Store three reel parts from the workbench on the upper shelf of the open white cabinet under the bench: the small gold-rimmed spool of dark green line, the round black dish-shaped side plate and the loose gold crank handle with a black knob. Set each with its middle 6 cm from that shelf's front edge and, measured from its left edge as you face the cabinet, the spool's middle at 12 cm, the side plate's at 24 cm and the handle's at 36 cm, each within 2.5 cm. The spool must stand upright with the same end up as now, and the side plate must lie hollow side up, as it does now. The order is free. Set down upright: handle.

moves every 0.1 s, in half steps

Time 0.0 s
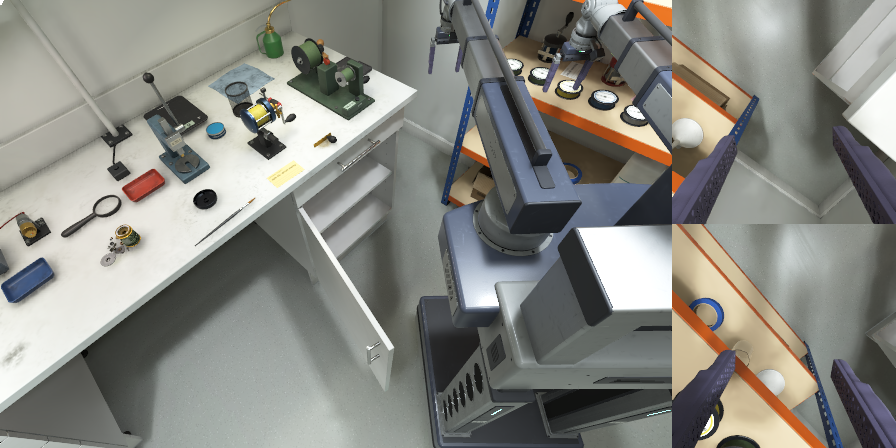C554 R660688507500600500400500501080e660625481 L575688543500600500400500501080e575625518

R501498499 L500498497
R500498497 L493498493
R500498492 L481498488503496500500
R500498483 L463498475506492500500
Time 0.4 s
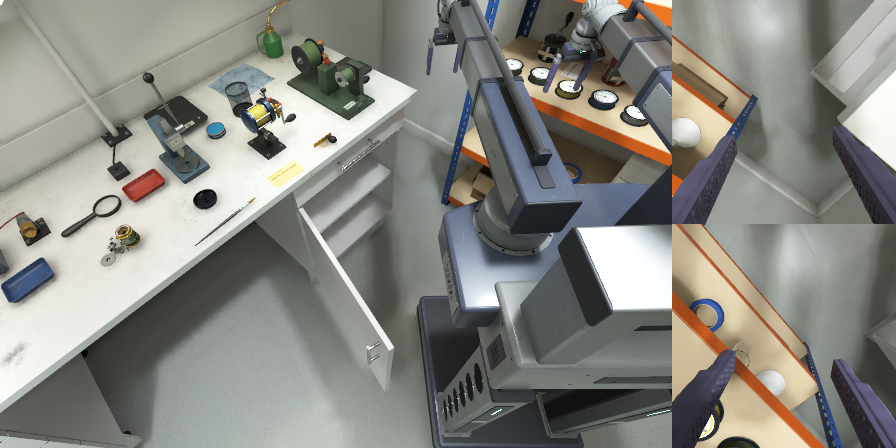C554 R660688506500600500400500501080e660625481 L573688541500600501400500499080e574625516

R500498475 L444496460508490500500
R499498466 L425496445510486501500
R501498456 L415496435511484503500
R500498448 L412496429513482501500
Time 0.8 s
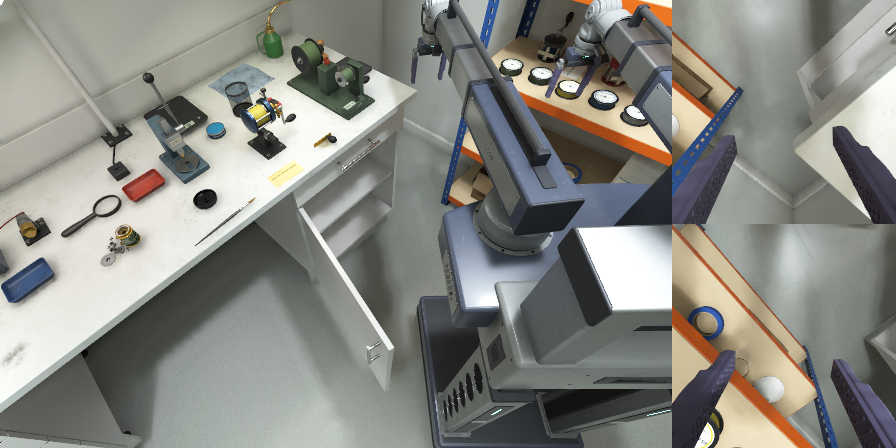C554 R660688498500600500400500501080e660625474 L557688530499600508401500489080e562625502

R502498441 L414494428513482501500
R502498441 L415494427513482504500
R500498445 L415494427513482504500
R501498456 L414494428513482504500
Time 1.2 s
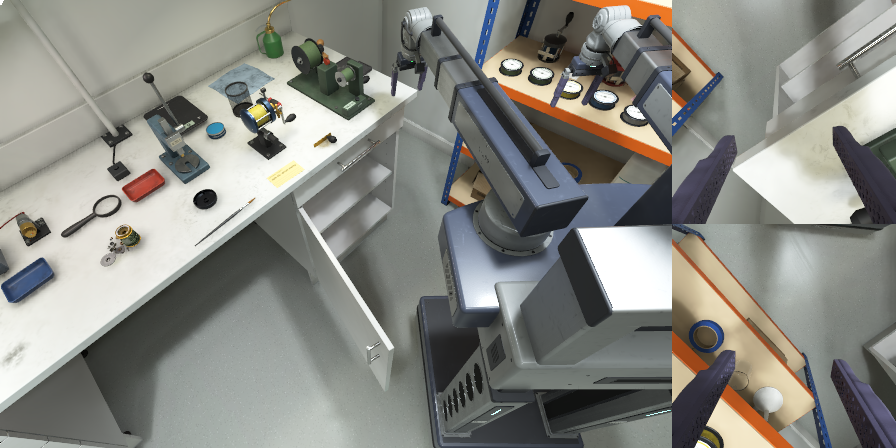C554 R660688487500600500400500501080e660625463 L539687516496598518403500476080e548625483

R499498463 L411492428513482504500
R501498473 L411492428511482505500
R501498482 L414492428511482505500
R501498490 L414490428511482505500
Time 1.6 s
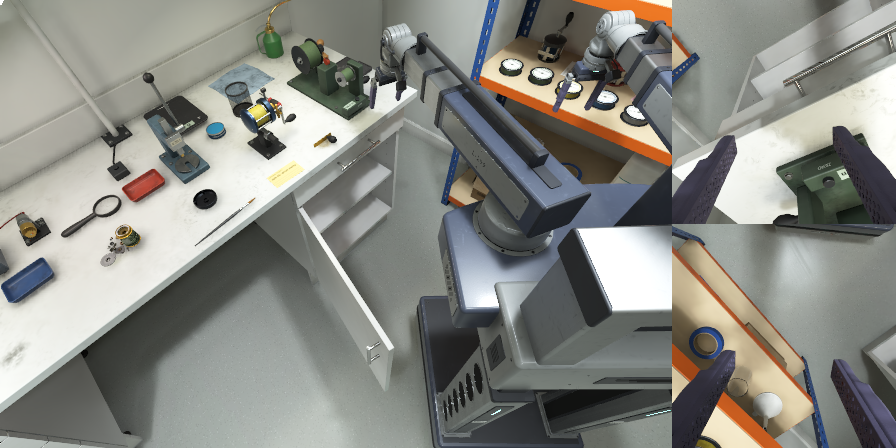C554 R660688482500600500400500501080e660625457 L520686501491596525407500464080e536625464

L414490428511482505500
L411490428510480507500
L411488428510480507500
L412488429511482508500
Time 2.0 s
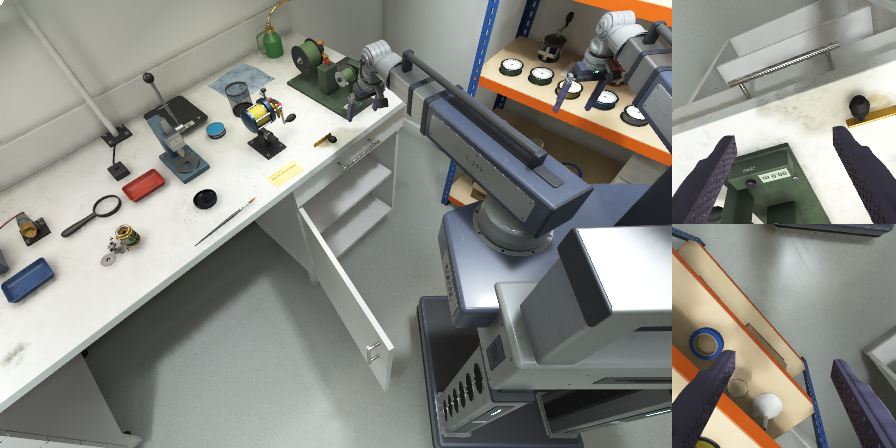C554 R660688482500600500400500501080e660625456 L501684487483593532413501451080e525625447

L412486429511482508500
L410486429511480508500
L410486429509480508500
L411486428509482508500
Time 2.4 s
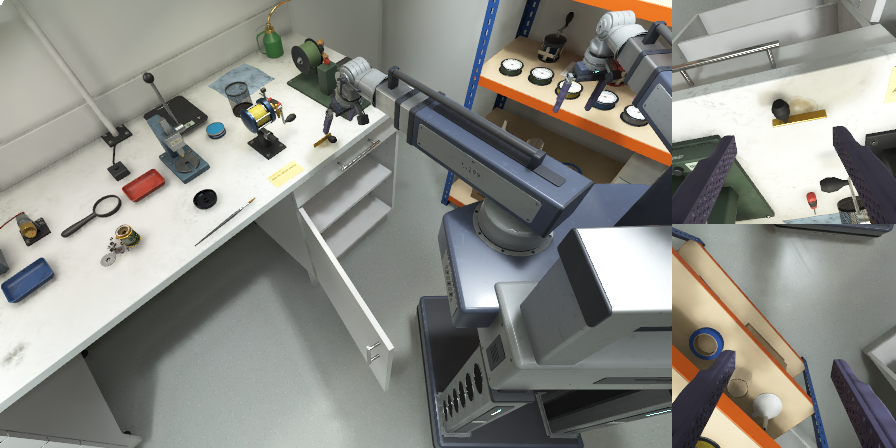C554 R660688481500600500400500501080e660625456 L482682472474590536420501440080e515625432

L410484429510482510500
L408482431510480510500
L408484431509480511500
L408484431507480510500
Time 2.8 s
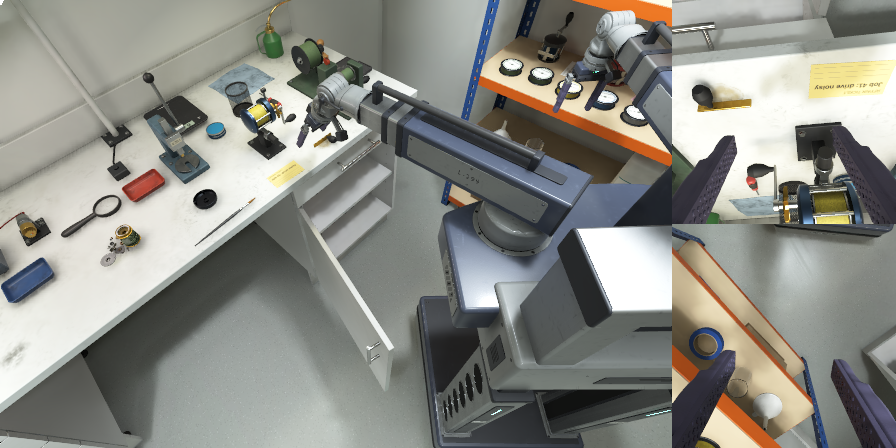C554 R660688481500600500400500501080e660625456 L462679458463585538429501430080e505625419

L407482432509482511500
L404480432509482511500
L405480434507480513500
L406480437506480511500
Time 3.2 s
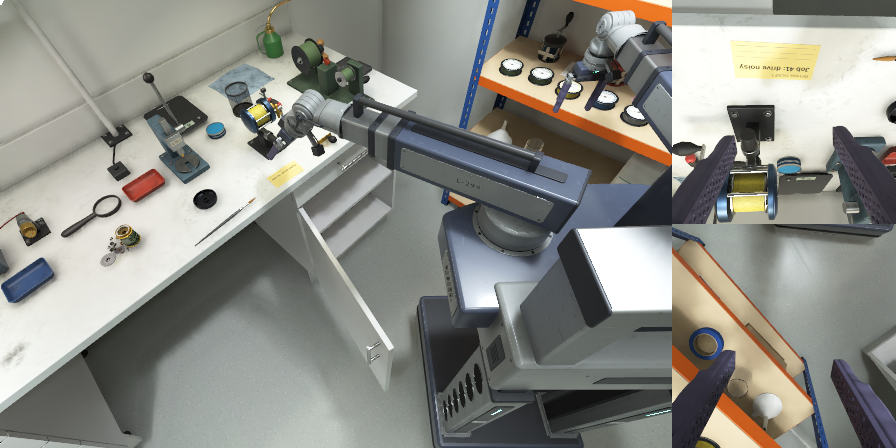C554 R660688481500600500400500501080e660625456 L442675445452579537439500421080e494625409

L404480438506480511500
L401478438507480513500
L401478441507482513500
L400478445506482511500
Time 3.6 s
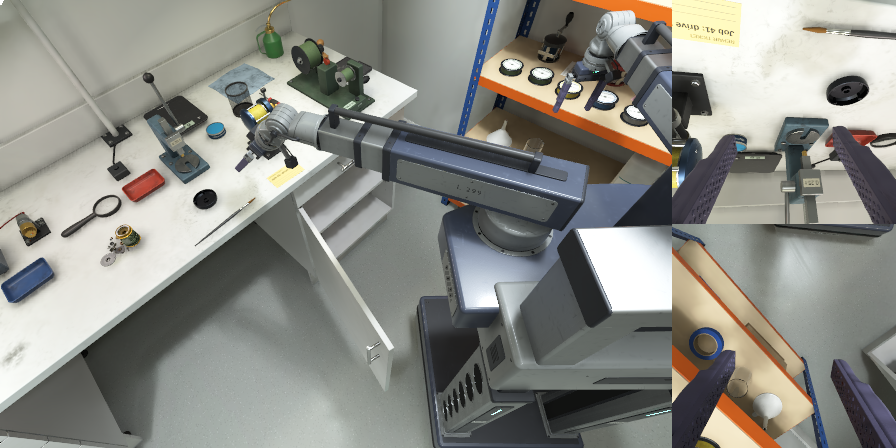C554 R660688481500600500400500501080e660625456 L420671433441573534450501413080e482625401

L397478451504480513500
L400478459504480513500
L408478472504484510500
L425482483503488508500
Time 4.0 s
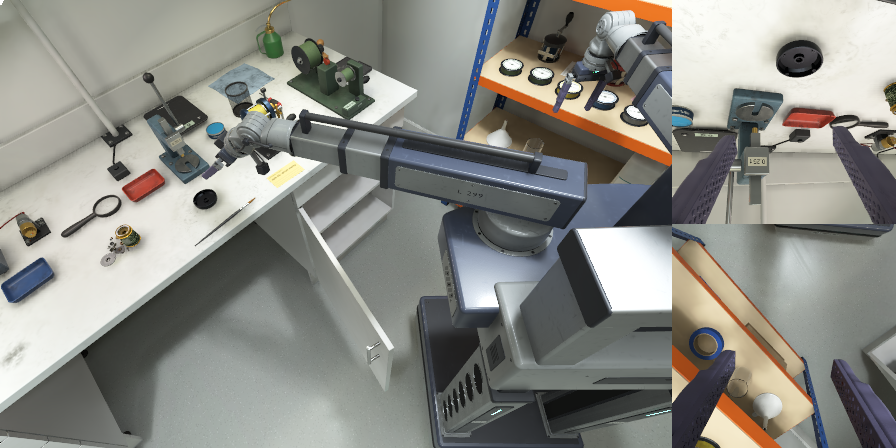C554 R660688481500600500400500501080e660625456 L400668425432567529461500408080e468625398

L448486494502490507500
L473490499
hold
L500496500
hold
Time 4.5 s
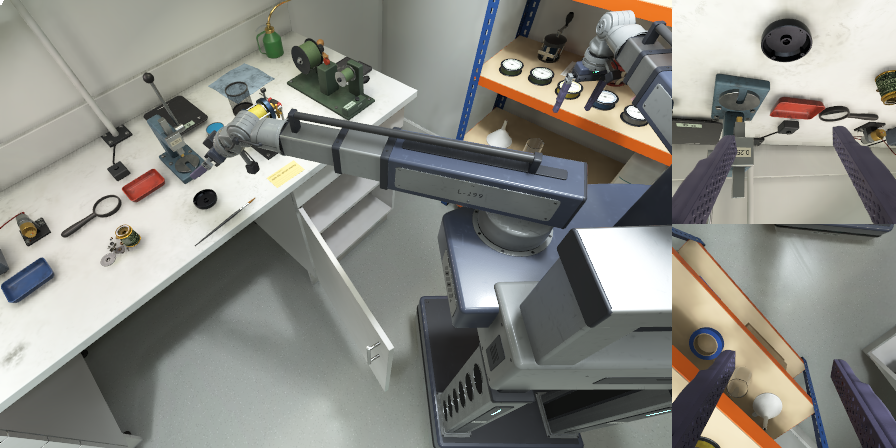C554 R660688481500600500400500501080e660625456 L394667425429565527464500407080e462625399

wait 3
R503498500 L504496501
hold
hold
L500496500500500500500
hold
R501500501 L503498500
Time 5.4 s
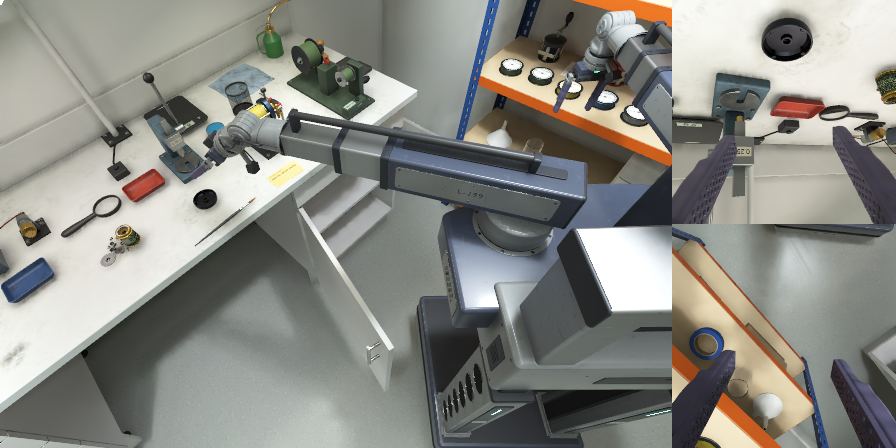C554 R660688481500600500400500501080e660625456 L395667425429565527464500407080e462625400

R501508501e500508500 L503506500e501508501
R501520501e500522500 L503518500e500522500
R503536500e500534500 L501534501e499534501
R501550499e500544500 L500548500e496544501
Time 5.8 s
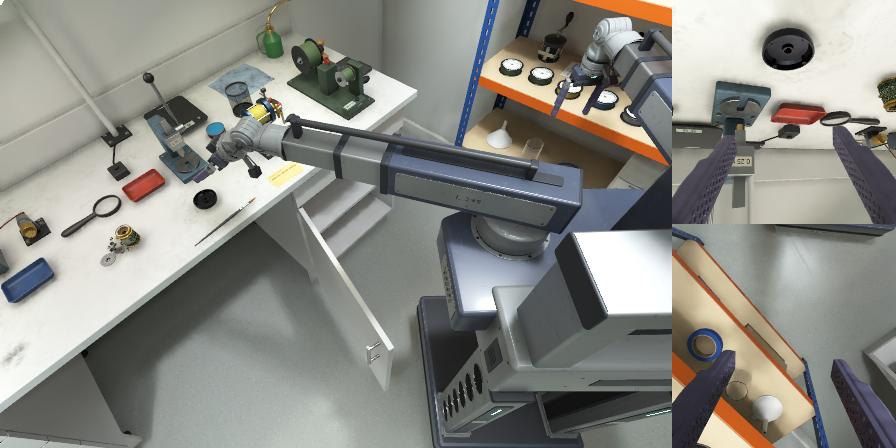C554 R660693482500600500400500501080e660629457 L395672425429565527464500407080e462629400

R501560499e500548500 L500558500e493548502
R500560500e500546500 L501556499e496546501
R501560501e500546500 L503552500e499546501
R501558501e500546500 L503548500e500546500
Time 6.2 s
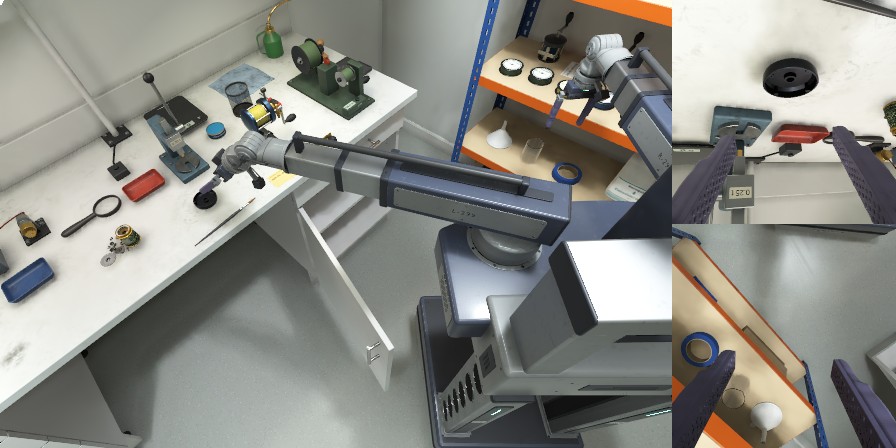C554 R660703482500600500400500501080e660640456 L395683425431567527464500407080e462640400

R501558501e500546500 L501548501e500546500
R503558500e500546500 L501550501e500546500
R501556499e500546500 L501548501e500546500
R501556499e500546500 L501548499e500546500
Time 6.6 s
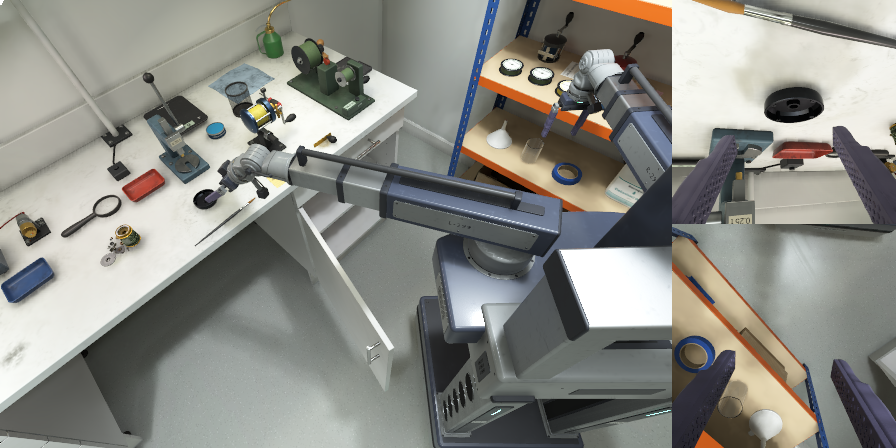C554 R660714481500600500400500501080e660650456 L395693425430567527464500407080e462650400

R500550500e500546500 L501542499e504546499
R501538501e500538500 L501530499e506538497
L501512501
hold
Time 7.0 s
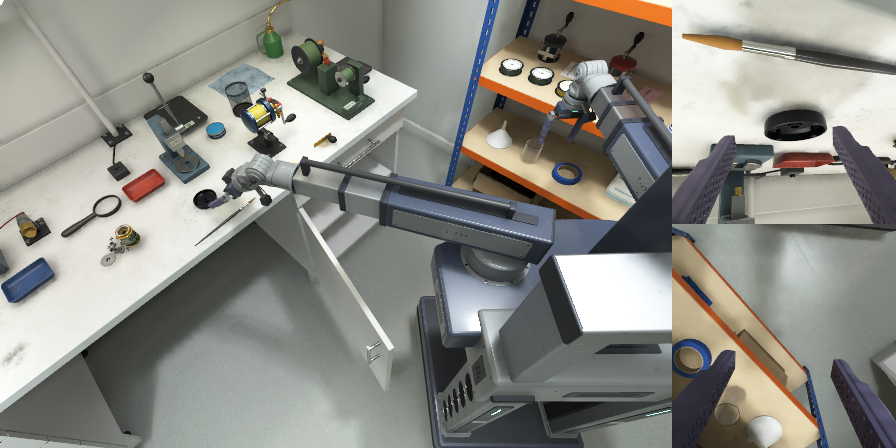C554 R660720482500600500400500501080e660657457 L395698425429565527464500407080e462657399

hold
hold
hold
L494502500499500499500
L484508499499498496500
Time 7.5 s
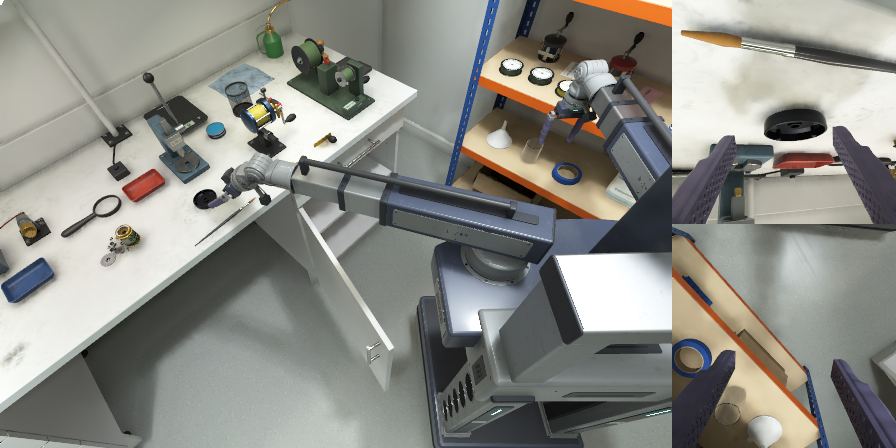C554 R660720482500600500400500501080e660657457 L394699425430566527464500407080e462657400

L467516499497498489500
L456522499494498486500
L455522504494498486500
L461520509496498487500
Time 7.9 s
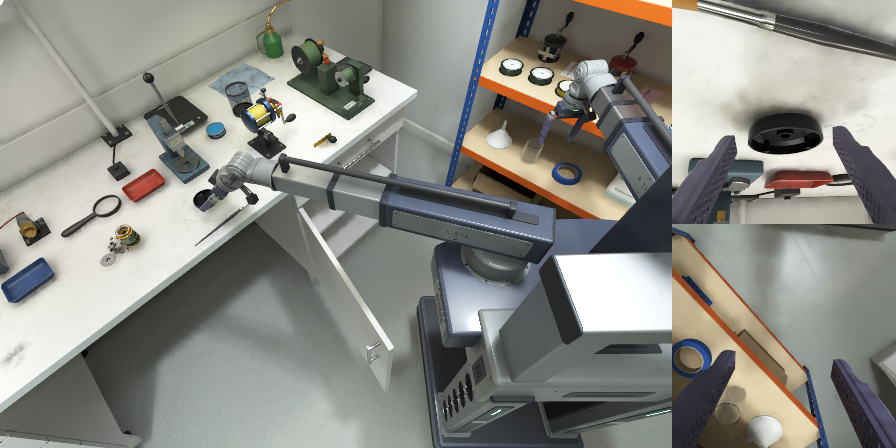C554 R660720482500600500400500501080e660657457 L385703426436573523466500406080e450657403

L472514509497500489500
L479510507497500492500
L485506505497500494500
L490504504499500496500
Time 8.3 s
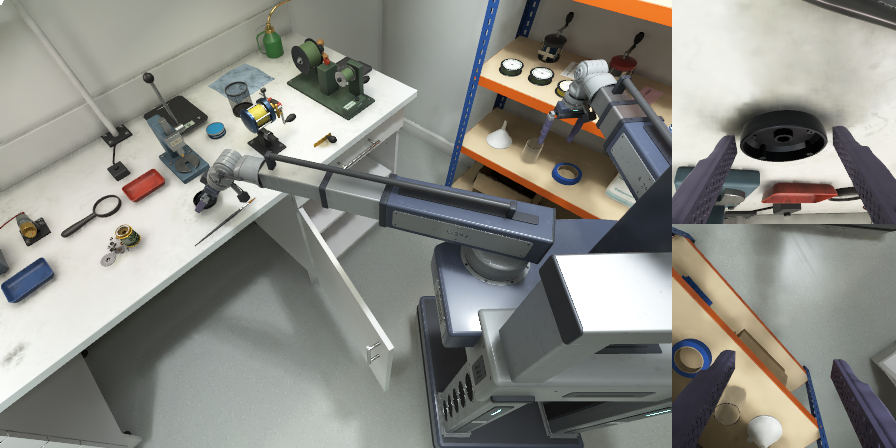C554 R660720482500600500400500501080e660657457 L380706428441578521466500406080e442657405

L494502503
L496500501
L499498501500500500500
L501498501500500500494
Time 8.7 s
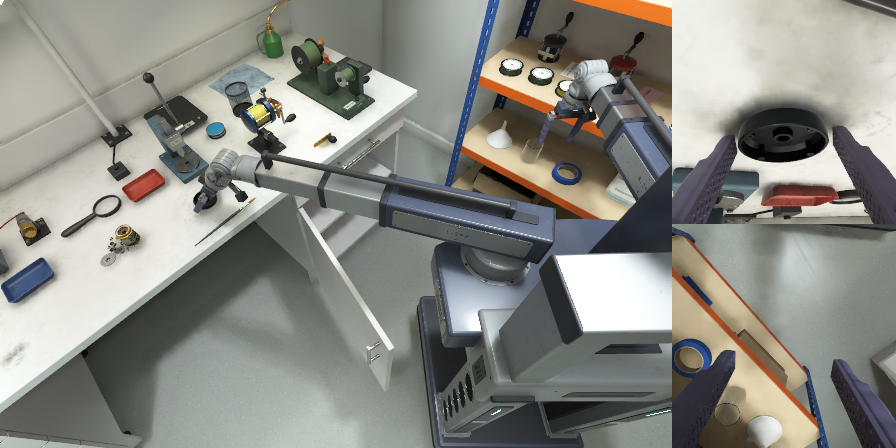C554 R660720482500600500400500501080e660657457 L380706428441578521466500406080e440657406

hold
hold
hold
hold
L501498499500500500494
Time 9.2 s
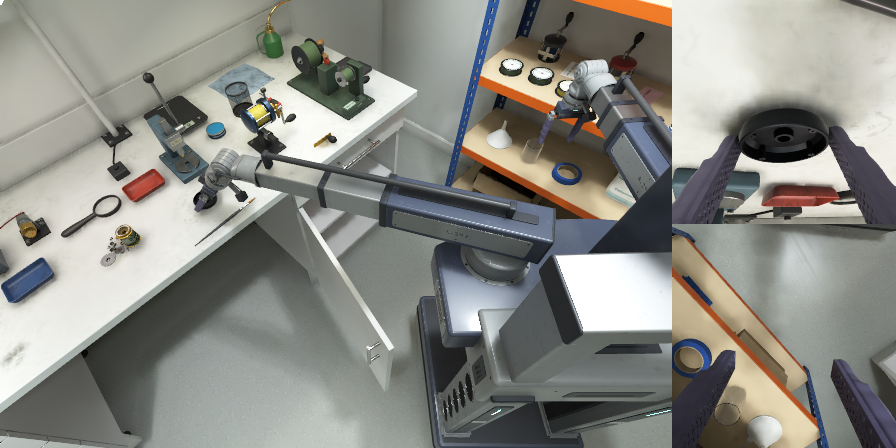C554 R660720482500600500400500501080e660657457 L380706428441578521466500406074e440657406

hold
L501498499500500500494
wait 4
L501496501501500501500
L501494501500500503500
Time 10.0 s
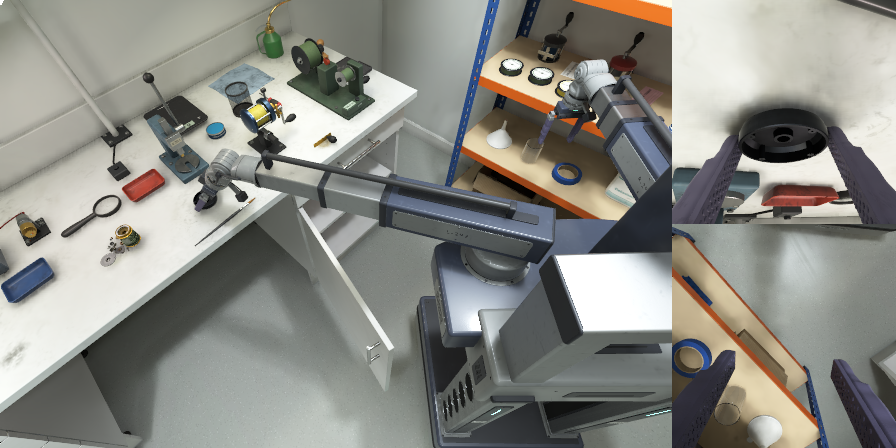C554 R660720482500600500400500501080e660657457 L380706428441578521466500406071e440657406

L503490500501500504500
L506488500502500507500
L507482498504500510500
L510478498504500513500
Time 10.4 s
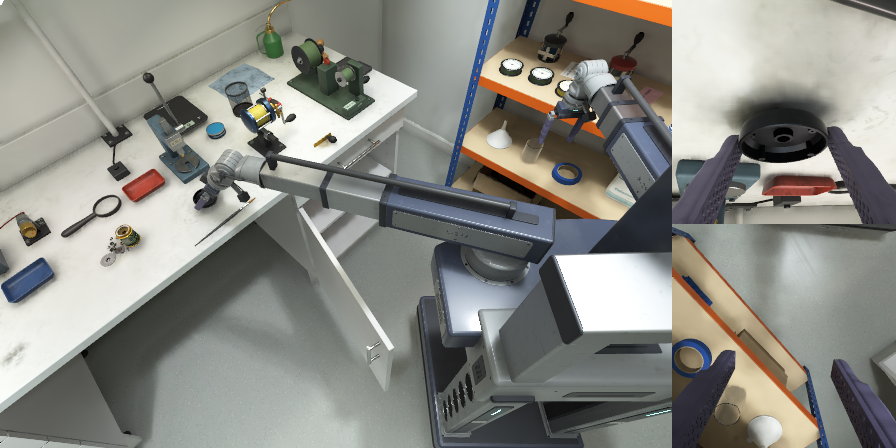C554 R660720482500600500400500501080e660657457 L380704428437574523466500406071e443657405

L517470494506500517500
L531464491507500521500
L558466481506500520500
L583476472503500514500
